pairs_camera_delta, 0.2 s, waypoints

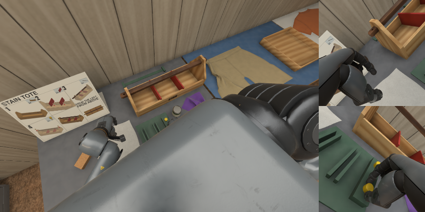R 82 144 774, 2 45 89, -48 -78 40, 5, tips 15 31 123, 25 61 125, 6 44 72, -13 40 64. L -228 114 650, 1 44 90, 24 87 -42, 21, tips 17 -21 124, 26 -72 125, 6 -44 75, -13 -40 67. Base. Head -36 64. Camera 812, 0 -44 -90

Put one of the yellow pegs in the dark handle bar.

R: position x=+0 y=+0 z=+0 grip=-5 thumb thumb_x=+3 thumb_y=+11 thumb_z=-3 index index_x=-1 index_y=-11 index_z=-3 middle middle_x=+0 middle_y=+0 middle_z=-3 ring ring_x=+0 ring_y=+0 ring_z=-3 | L: position x=+0 y=+0 z=+0 grip=-1 thumb thumb_x=+0 thumb_y=+0 thumb_z=+0 index index_x=+0 index_y=+0 index_z=+0 middle middle_x=+0 middle_y=+0 middle_z=+0 ring ring_x=+0 ring_y=+0 ring_z=+0 | base forward=+0 left=+0 turn_left=+0.0
